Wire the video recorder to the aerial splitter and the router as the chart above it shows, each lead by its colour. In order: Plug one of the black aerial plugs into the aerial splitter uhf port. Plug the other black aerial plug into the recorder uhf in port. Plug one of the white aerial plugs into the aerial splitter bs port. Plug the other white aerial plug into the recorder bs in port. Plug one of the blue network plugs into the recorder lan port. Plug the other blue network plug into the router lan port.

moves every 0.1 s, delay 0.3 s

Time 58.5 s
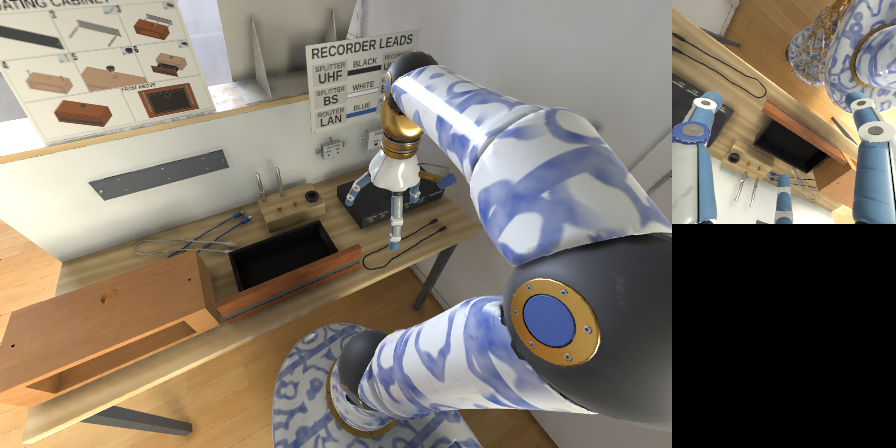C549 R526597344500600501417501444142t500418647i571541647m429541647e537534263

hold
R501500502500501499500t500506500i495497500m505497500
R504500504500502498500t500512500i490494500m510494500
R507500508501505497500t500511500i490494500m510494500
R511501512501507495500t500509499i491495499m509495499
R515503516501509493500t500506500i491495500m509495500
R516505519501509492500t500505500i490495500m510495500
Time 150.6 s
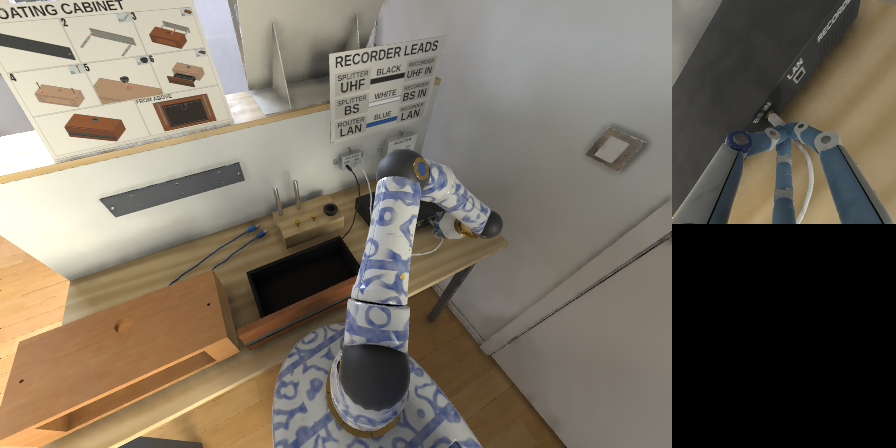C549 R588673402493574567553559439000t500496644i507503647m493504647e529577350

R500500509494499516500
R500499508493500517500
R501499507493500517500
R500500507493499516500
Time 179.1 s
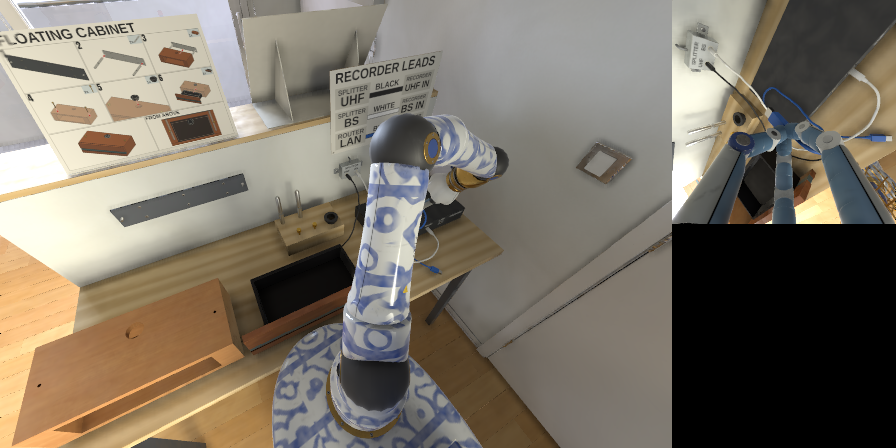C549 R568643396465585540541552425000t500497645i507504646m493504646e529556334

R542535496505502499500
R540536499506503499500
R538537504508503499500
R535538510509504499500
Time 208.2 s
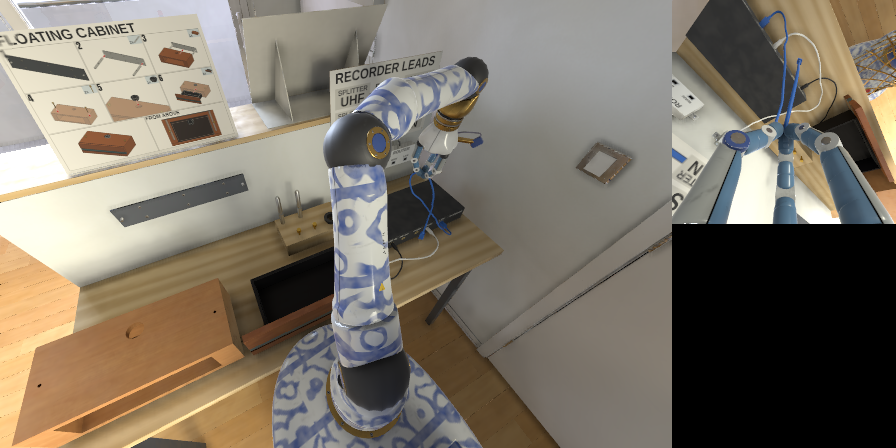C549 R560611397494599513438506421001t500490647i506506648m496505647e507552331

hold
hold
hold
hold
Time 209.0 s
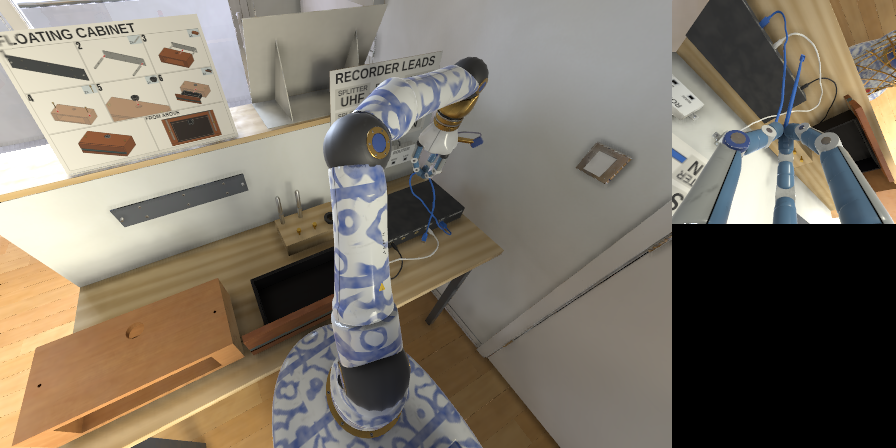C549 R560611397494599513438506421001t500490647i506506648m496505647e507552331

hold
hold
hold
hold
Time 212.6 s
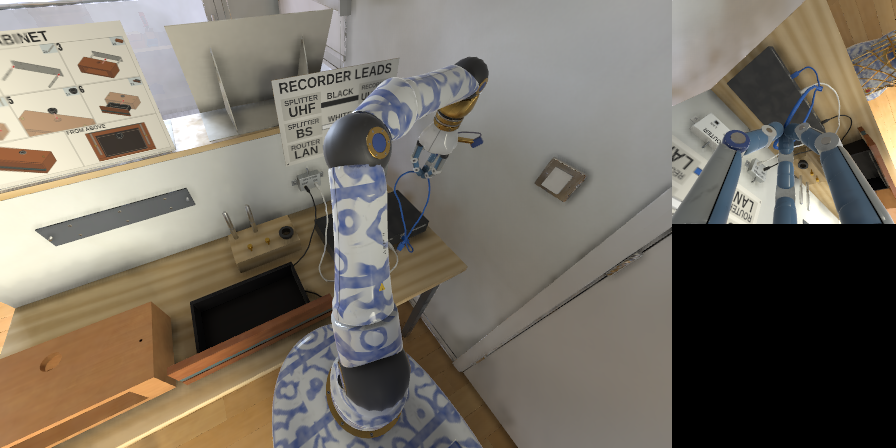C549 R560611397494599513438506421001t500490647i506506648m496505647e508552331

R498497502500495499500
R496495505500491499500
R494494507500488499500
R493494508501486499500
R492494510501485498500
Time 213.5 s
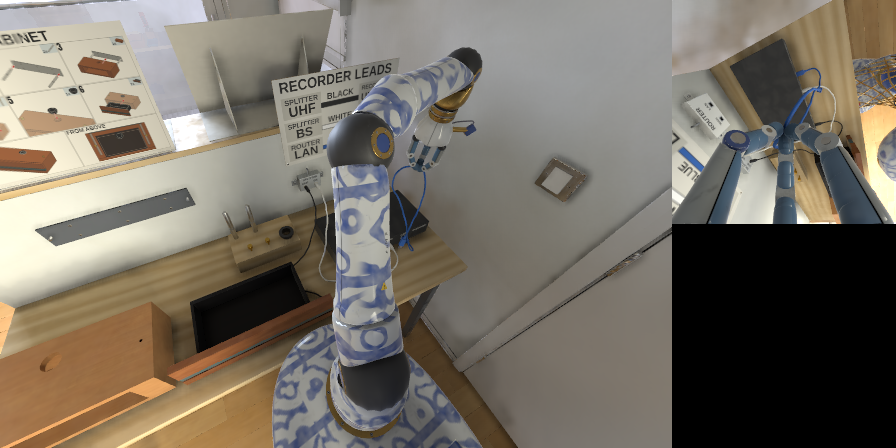C549 R557608401494599512459508409001t500490647i506506648m495505647e509552332

R490499512501485498500
R490500512501485498500
R490500512500485498500
R490501512500485498500
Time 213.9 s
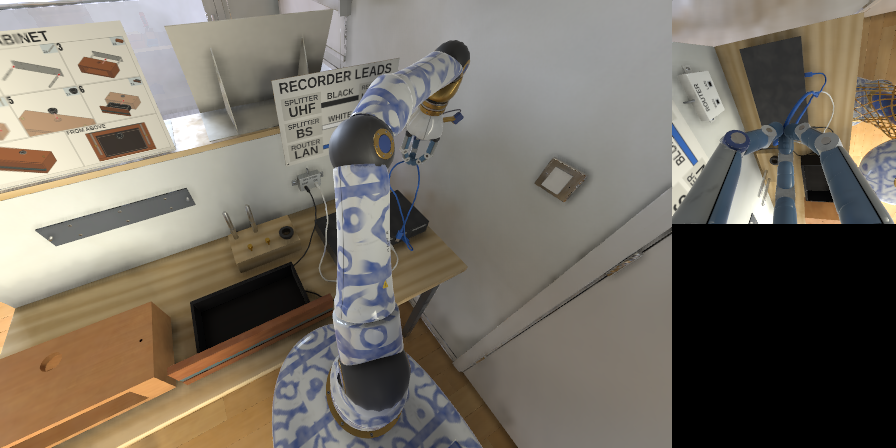C549 R552607407494599511484510402001t500490647i506506648m495505647e509554334

R491502511501484499500
R491501510501484498500
R492501510501485498500
R493501509500485498500
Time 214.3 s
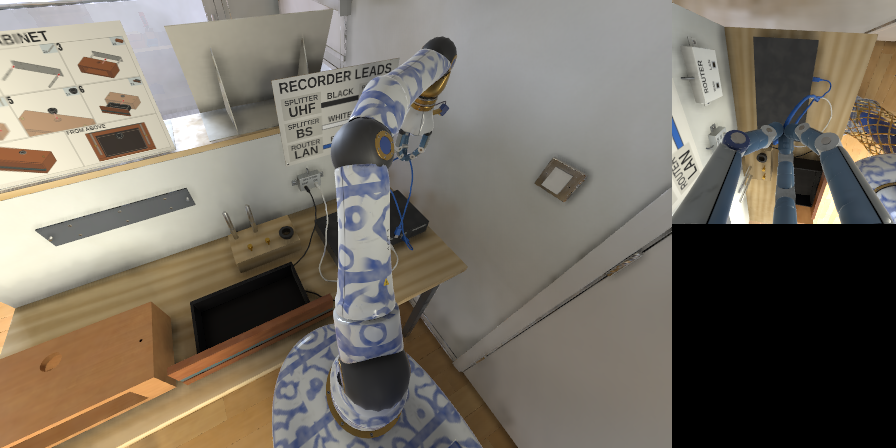C549 R548607411495599510504510401001t500490647i506506647m495505647e510557336

R494501507500485498500
R495501506500485498500
R495501505500485499500
R497501503500487499500
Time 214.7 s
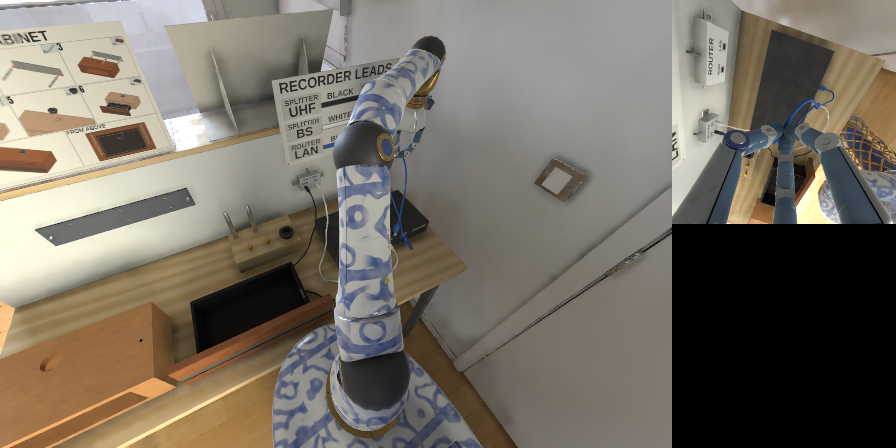C549 R544608416495599509528510404001t500490647i506506647m495505647e511559339

R499500502501490499500
R499500500501494500500
R500500500500497500500
hold
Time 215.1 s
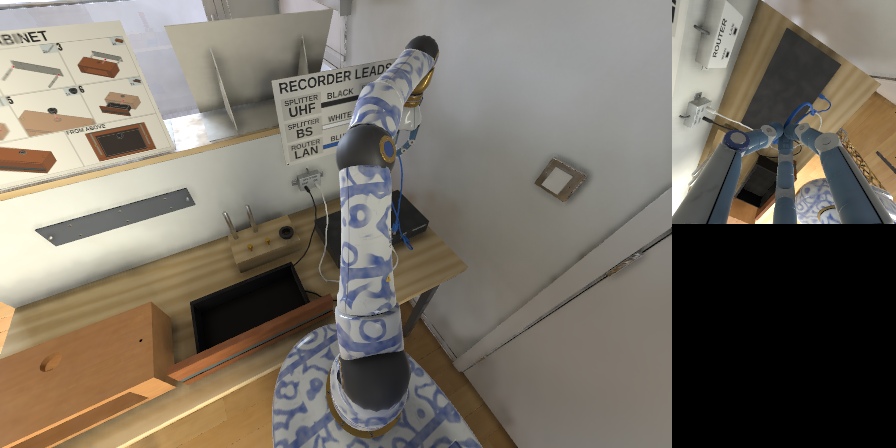C549 R542608418496600508549509413001t500490647i506506647m495505647e512561340

hold
hold
hold
hold
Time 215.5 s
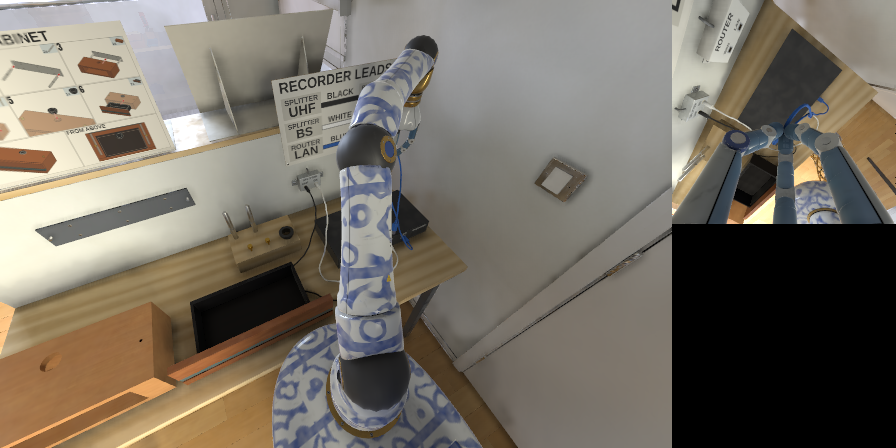C549 R542608418496600508553509416001t500490647i506506647m495505647e512561340

hold
R503500497500501499500
R508500493501501497500
R514500487503502496500
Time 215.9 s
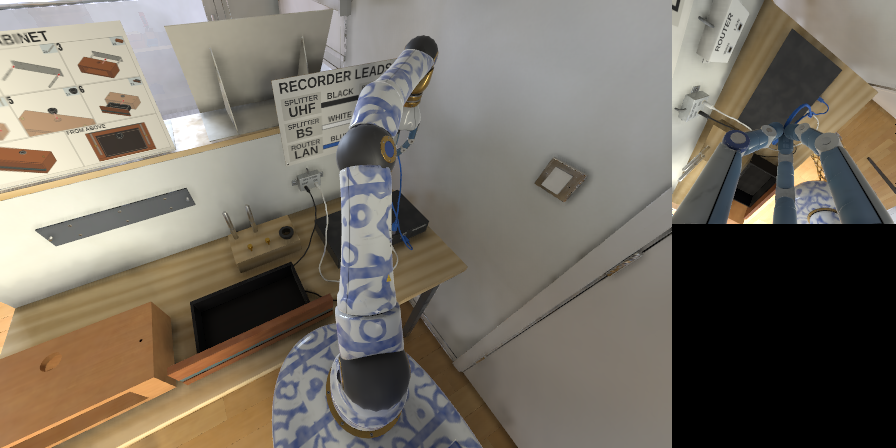C549 R542608418496600508553509416001t500490647i506506647m495505647e512561340

R518499482504503494500
R522499479504504493500
R523500478504504492500
R524501477504505492500e485488484
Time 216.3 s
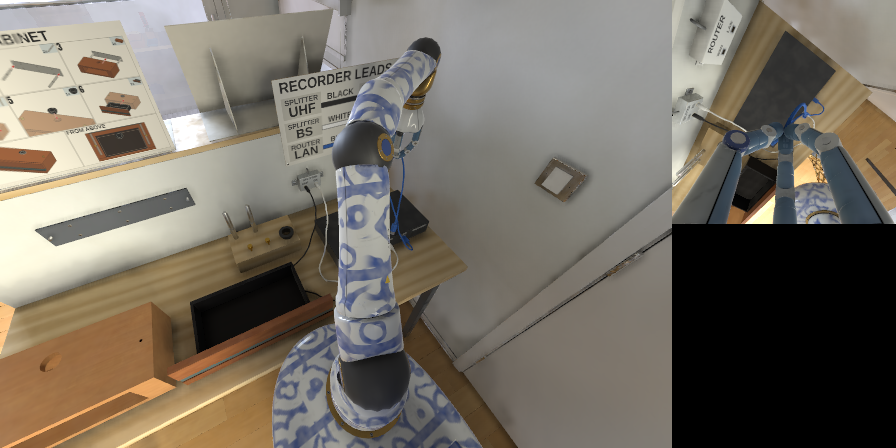C549 R546609415499600510552509415001t500490647i506506647m495505647e510558337

R524500479503504492500e486492488
R525500487503502492500e492495493
R527501495503500492500e495501500
R527501504503498492500e498508509
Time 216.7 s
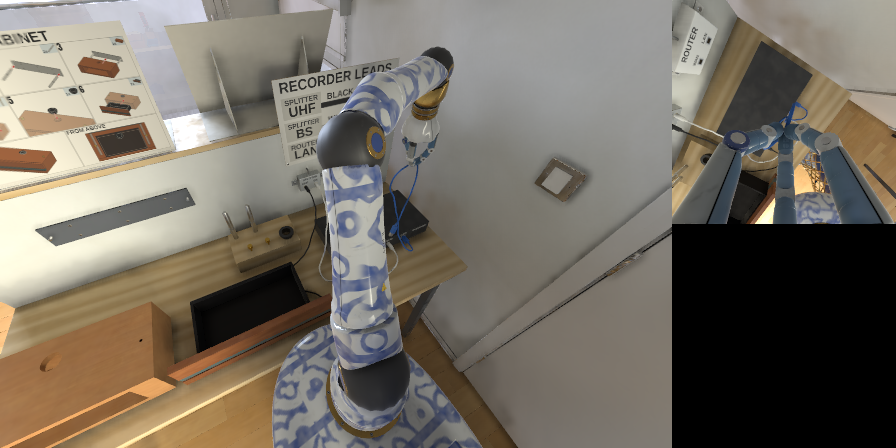C549 R557609405511598517547510412000t500490647i506506647m495505647e503550328

R524501512502497492500
R516502517501496494500
R507503521501495495500m517488488
R495504524500495496500
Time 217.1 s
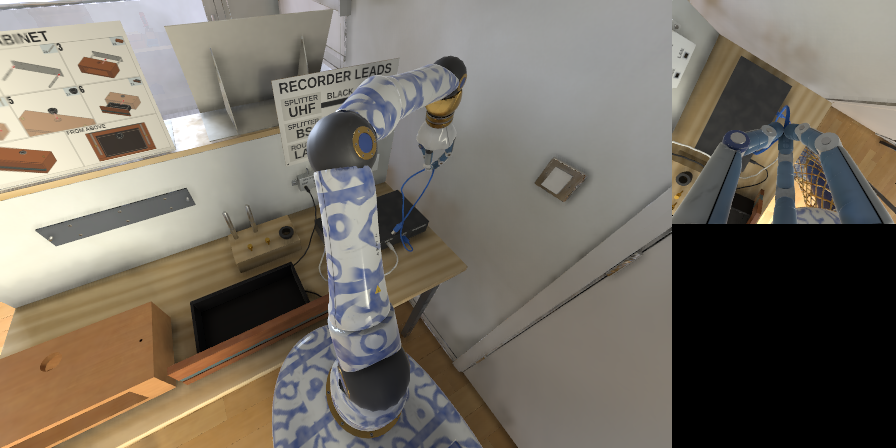C549 R568609404521596521548509413000t500490647i506506647m495505647e502551329

R486504526499495498500
R481504524499495500500
R478504521499496501500
R474503514498498503500
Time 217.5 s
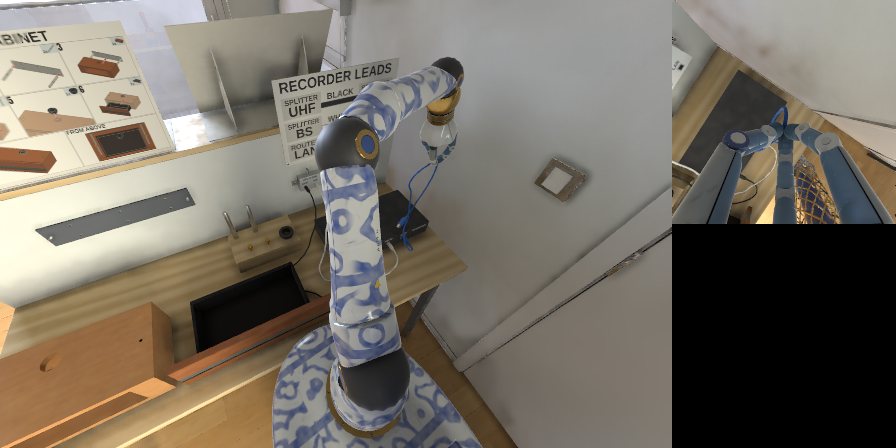C549 R571610412526594523554505416000t500490647i506506647m495505647e504556335

R471503510497499505500
R471502507496499506500
R473502505496500505500
R479502504497500504500
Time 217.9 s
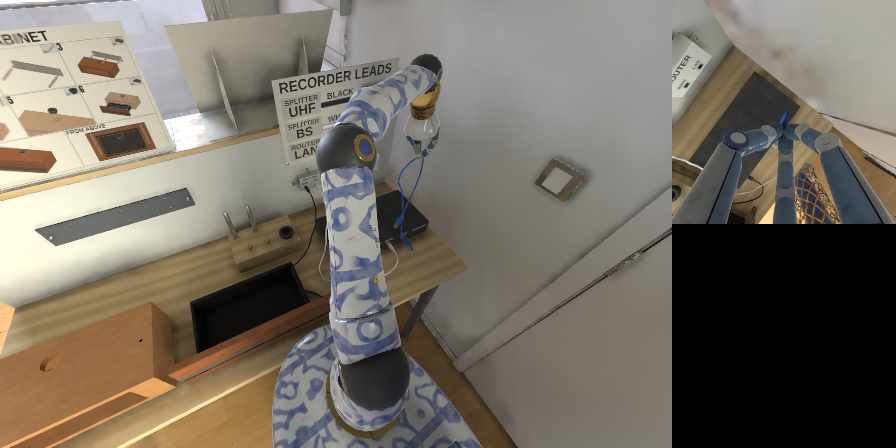C549 R561612421524595521559503419000t500490647i506506647m495505647e504561339

R486501502499500503500
R495500500500500502500
R499499500
hold
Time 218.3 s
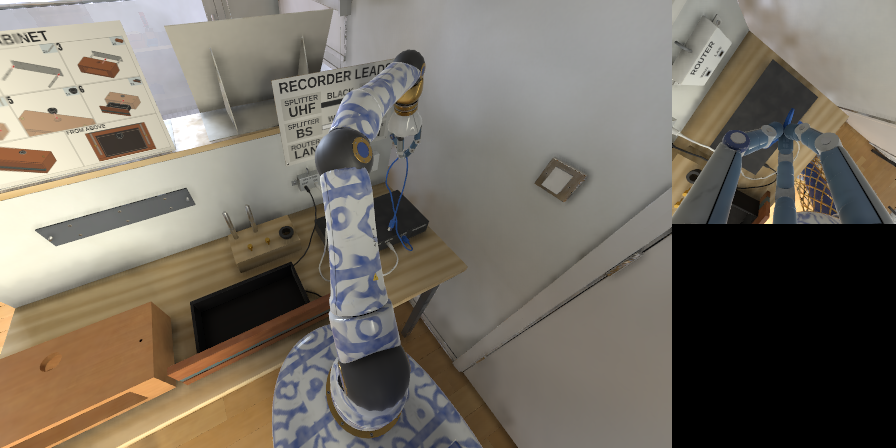C549 R549613423517597516559503419001t500490647i506506647m495505647e503563341

hold
hold
hold
hold
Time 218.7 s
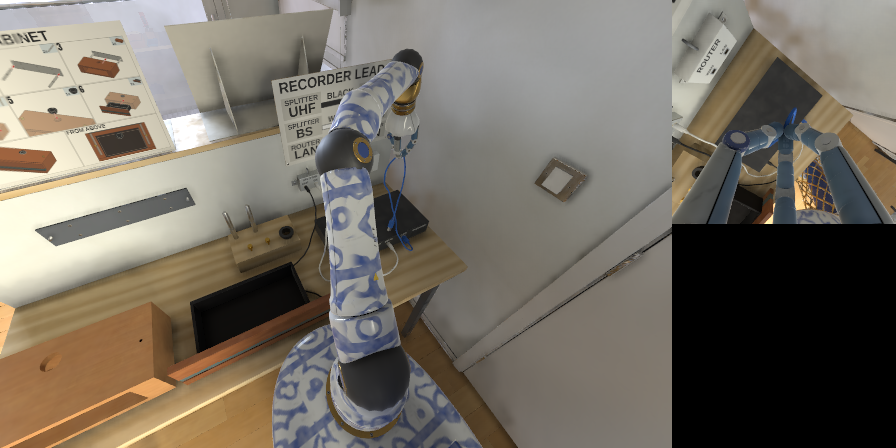C549 R548613423515598516559504419001t500490647i506506647m495505647e503563341

R502498496500502501500
R504497492500505501500
R507495486501509502500
R509493480502512503500
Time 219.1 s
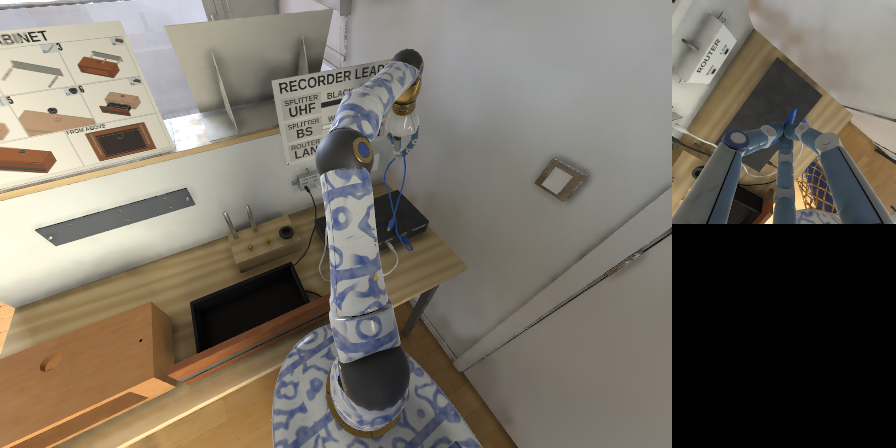C549 R548613423515598516558504419001t500490647i506506647m495505647e503563341

R512491476502514504500
R514490474502516504500
R514490474501516504500
R513490474501516504500
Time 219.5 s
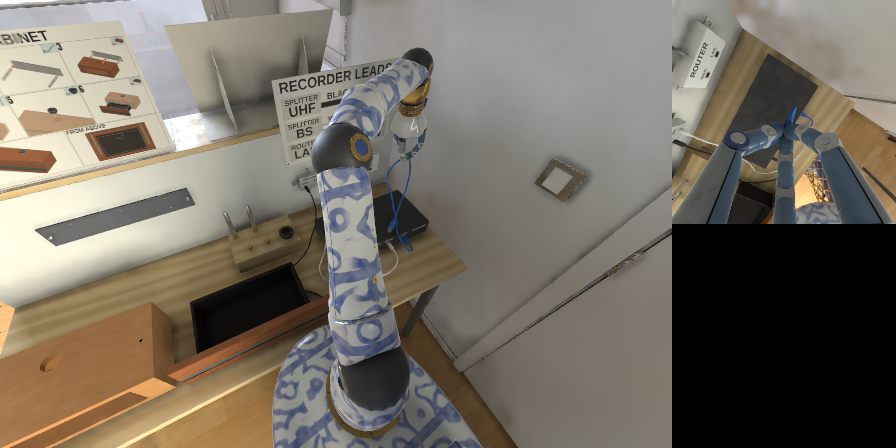C549 R552611416514598516546508411001t500490647i506506647m495505647e502559338

R513491475501516503500
R514492475501516503500
R513493476501517504500
R514494476501517504500
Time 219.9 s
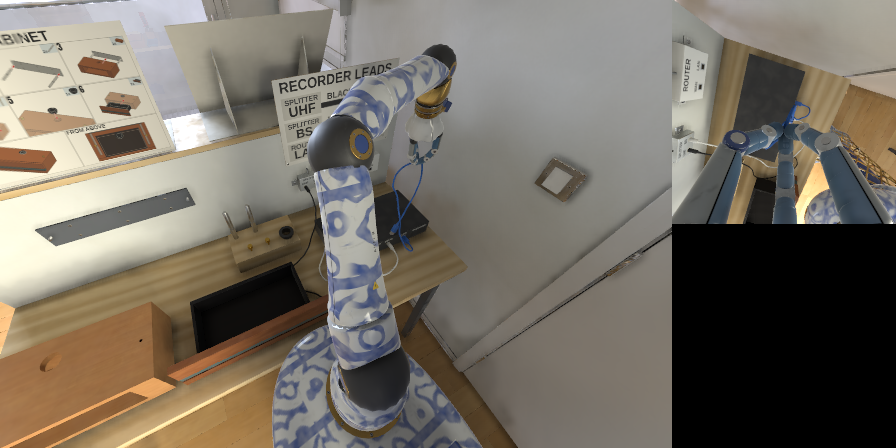C549 R558607405511598516522513403000t500490647i506506647m495505647e502553332

R514495476501517503500
R514495477500516503500
R513495479500515503500
R512496481500514503500
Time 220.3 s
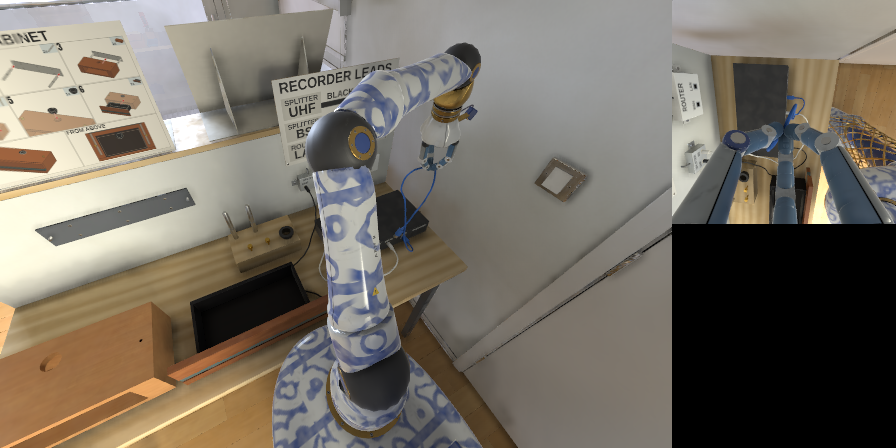C549 R565604393510598515493516402000t500490647i506506647m495505647e502549326

R509496485500510502500
R505498490500506501500
R503499495500503501500
hold
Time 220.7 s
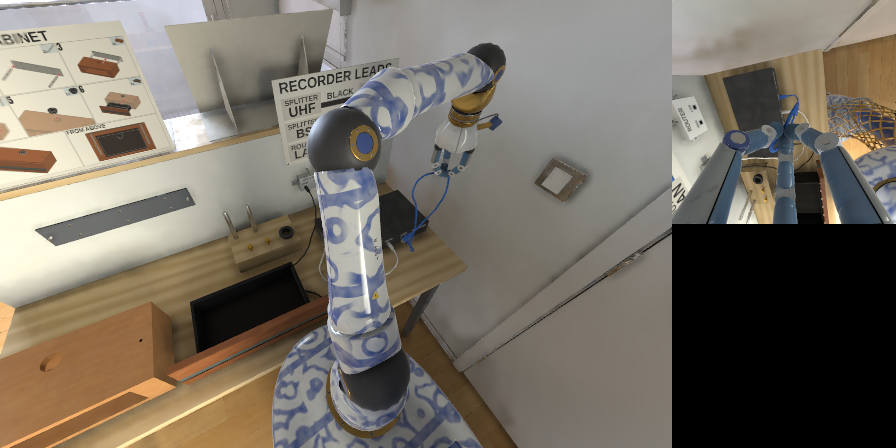C549 R569602386509599514475516405000t500490647i506505647m496505647e503547324

hold
hold
hold
R499500500500503500500
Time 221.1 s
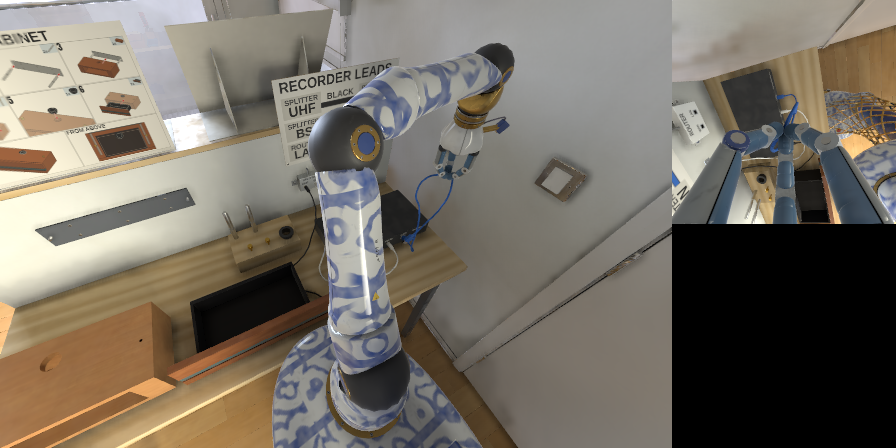C549 R570602384508599514471516406000t500490647i506505647m496505647e503546323

R499500500500506501500
R498500499500510502500
R498500498500513503500
R497500497500516503500
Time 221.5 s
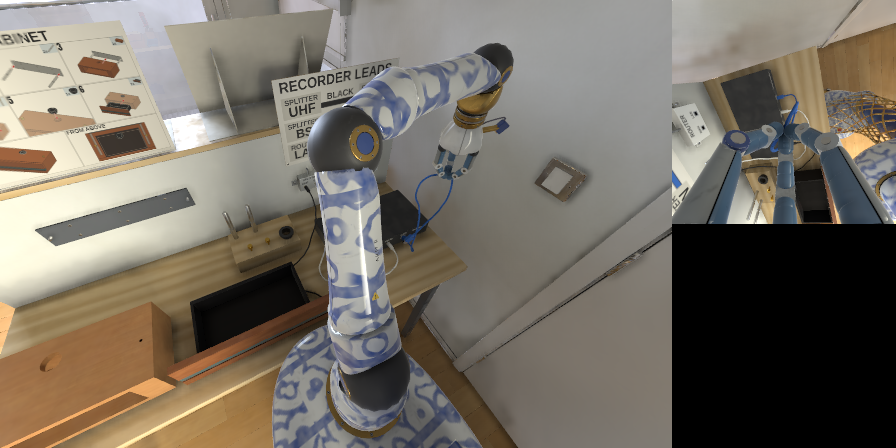C549 R570602384508599514467516407000t500490647i506505647m496505647e503547324

R497500496500517504500
R497500497500517504500
R498500497500518504500
R497500497499518504500
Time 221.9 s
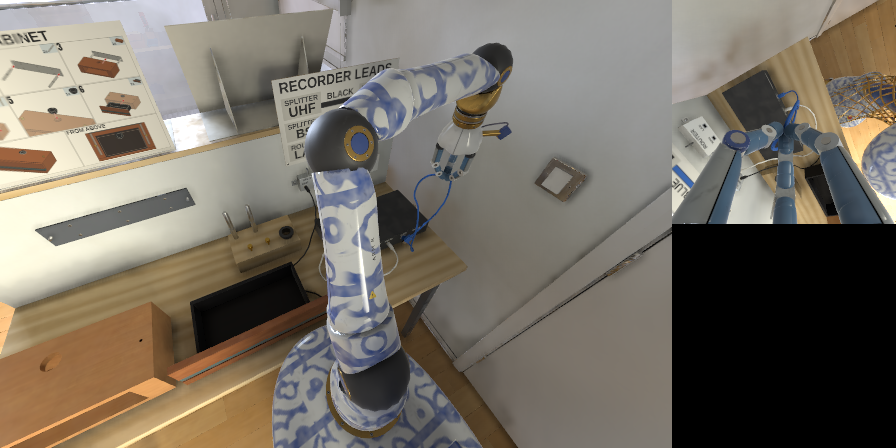C549 R569602383507599512449514415000t500490647i506505647m496505647e502548325

R497500497499517504500
R498500497500517504500
R498500496500518504500
R497500496500518504500
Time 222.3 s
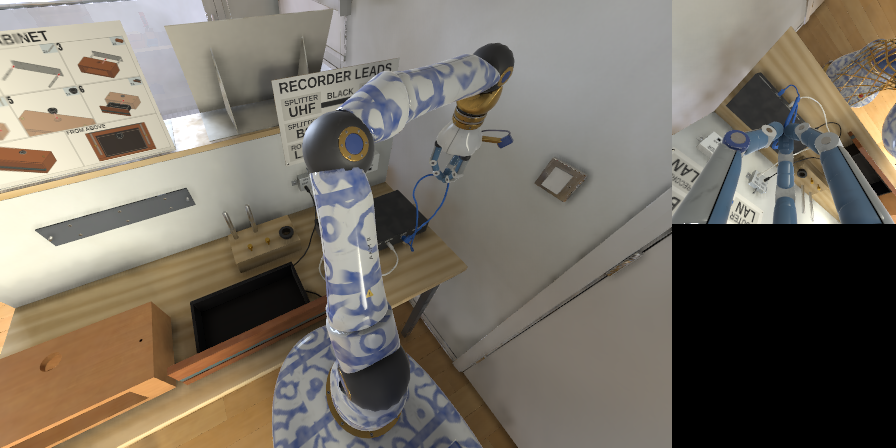C549 R568602382504599511428510432000t500490647i506505647m496505647e501549326

R497501497500517504500
R497501497500517504500e497505506
R497500497500517504500
R497500497500518504500
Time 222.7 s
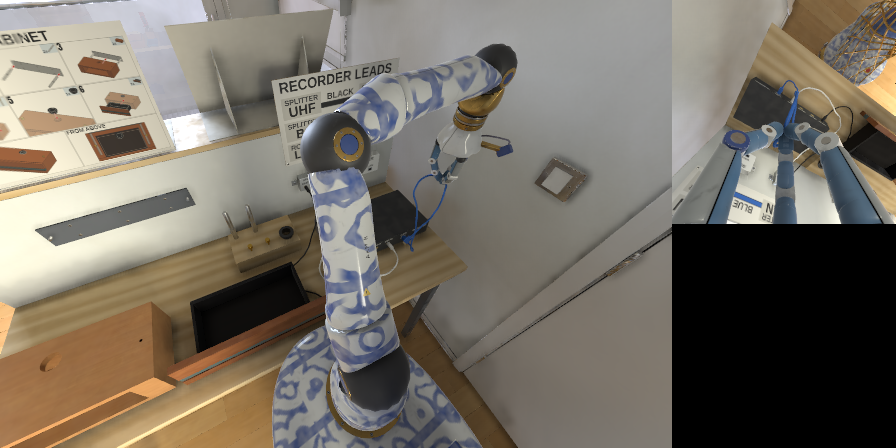C549 R566602380501599510412506453000t500490647i506505648m496505647e500550327

R497500497500518505500
R497500497500517505500
R497500497500517504500
R497500496499516503500
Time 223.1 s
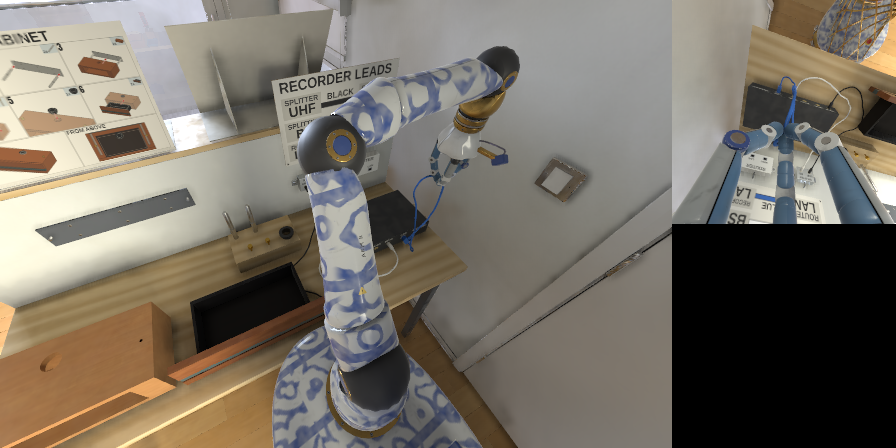C549 R565603379497599511402499482000t500490647i506505648m496505647e498552329

R497500497499515503500
R498500498500512503500
R499500499500507502500
R500500499500503501500
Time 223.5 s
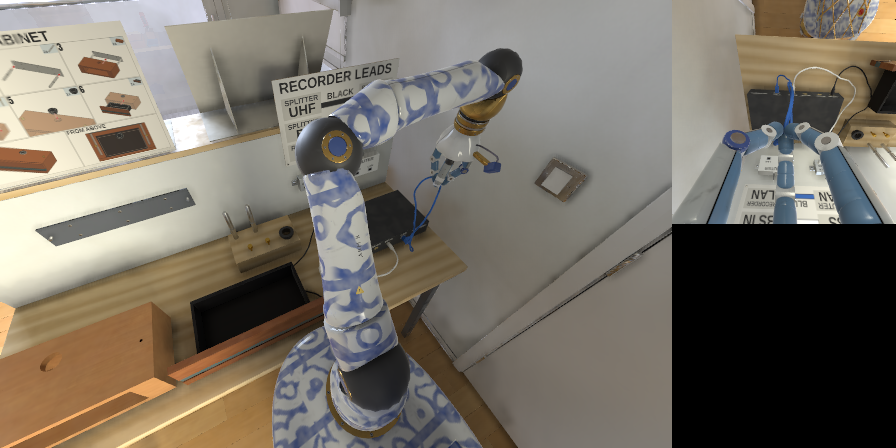C549 R564603377495599511400495503000t500490647i506505648m496505647e498553330

hold
hold
R500500500500500500500
R499500500
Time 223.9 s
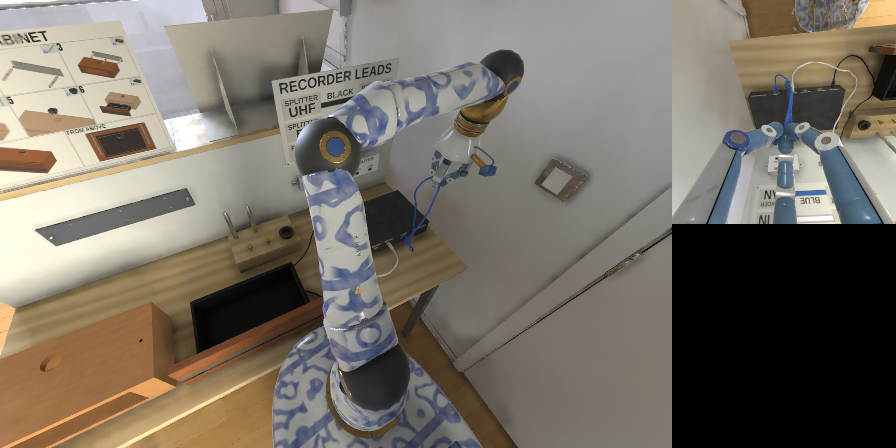C549 R563603377494599512401492513000t500490647i506505648m496505647e497554330

R496501498500502500500
R491502496500503500500
R484504494500506501500
R478507491499508501500
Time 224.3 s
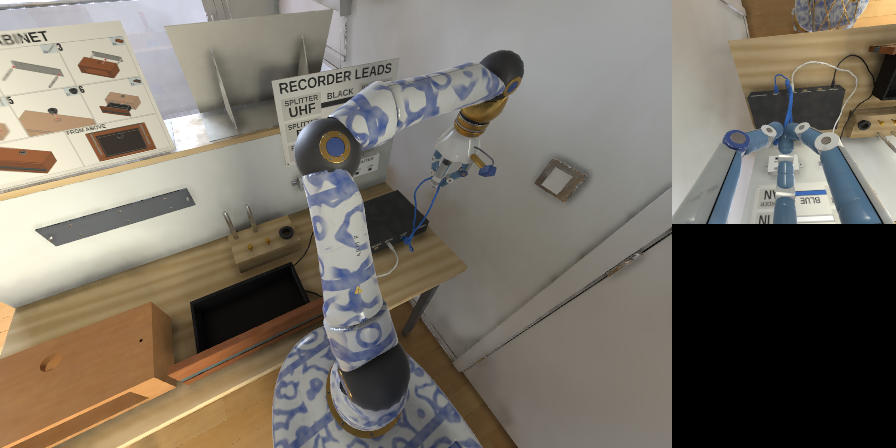C549 R562603377494599512401492514000t500490647i506505648m496505647e496554330

R475509490499509501500
R473509489499510502500
R472509489498511502500e471509493
R472509489498510501500e471511493
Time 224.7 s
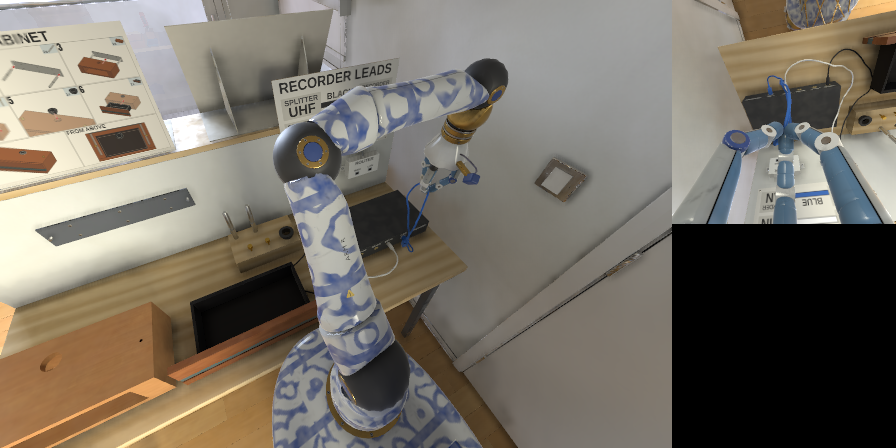C549 R554606373494599513403491524000t500490647i506505648m496505647e487554327

R473508489499509501500e473510491
R476507489499509502500
R482506493499507502500
R488504496499504501500
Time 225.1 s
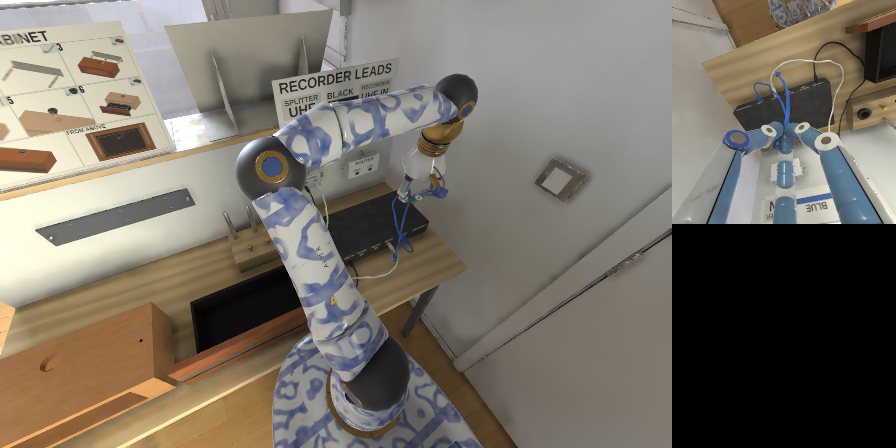C549 R543610369494599513408490537000t500490647i506505648m496505647e478557324

hold
R499500499
hold
hold
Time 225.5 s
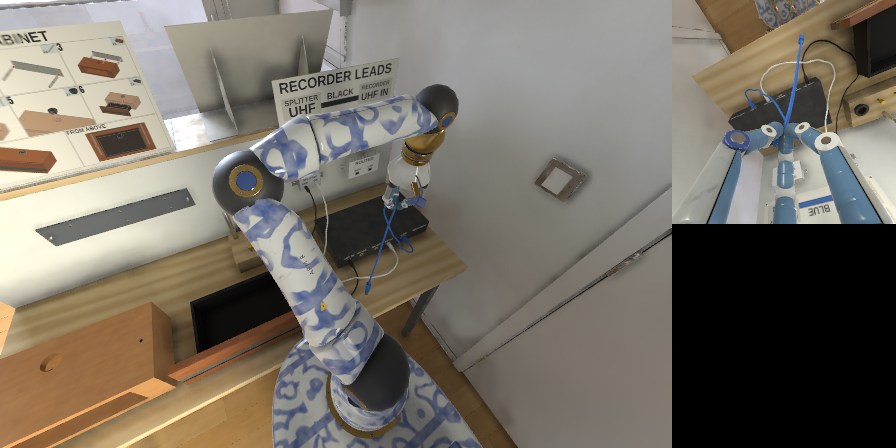C549 R536612366494599513412489546000t500490647i506505648m496505647e469560320

hold
hold
hold
hold
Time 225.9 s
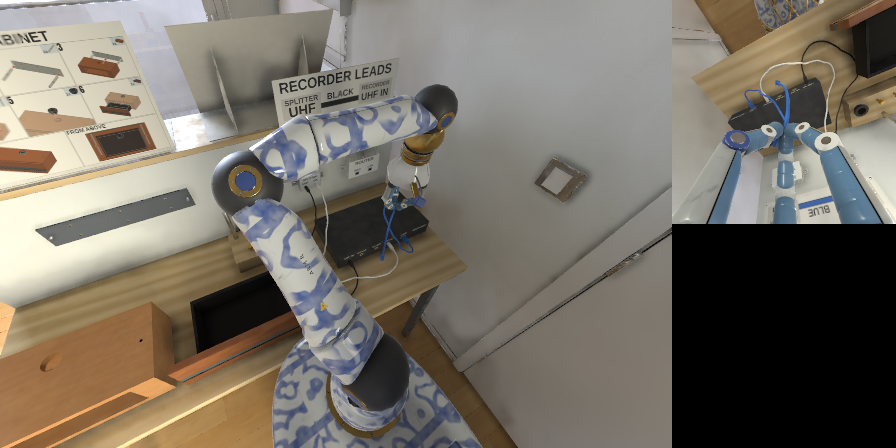C549 R536612366494599512412489545000t500490647i506505648m496505647e469560320

hold
hold
hold
hold
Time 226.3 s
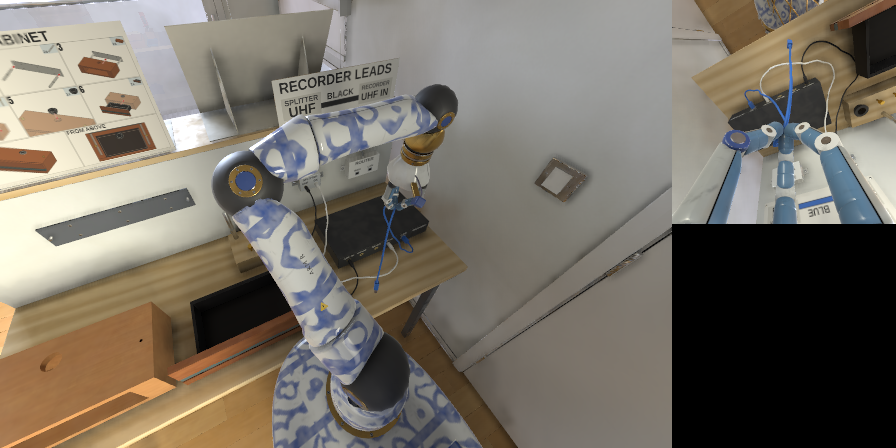C549 R536612366494599512412489545000t500490647i506505648m496505647e469560320

hold
hold
hold
hold
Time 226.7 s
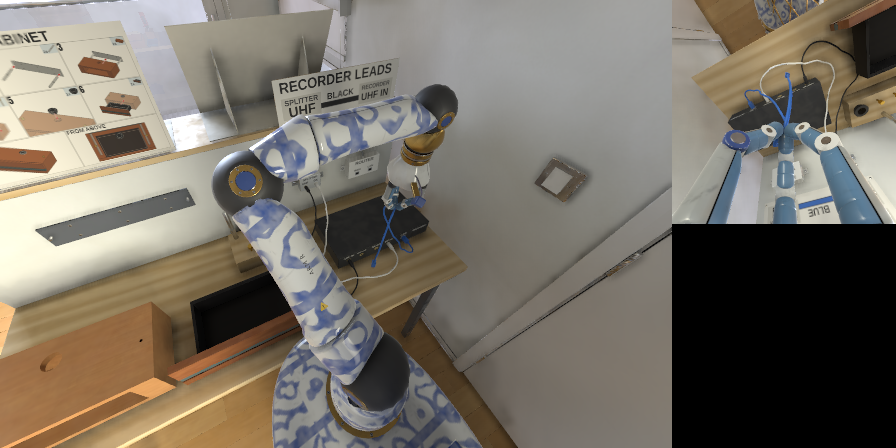C549 R536612366494599512412489545000t500490647i506505648m496505647e469560320

hold
hold
hold
hold
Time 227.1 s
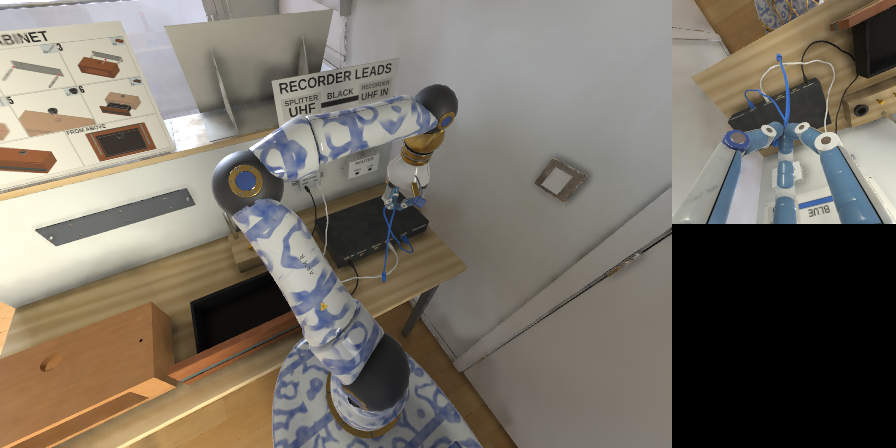C549 R536612366494599512412489545000t500490647i506505648m496505647e469560320

hold
hold
hold
hold
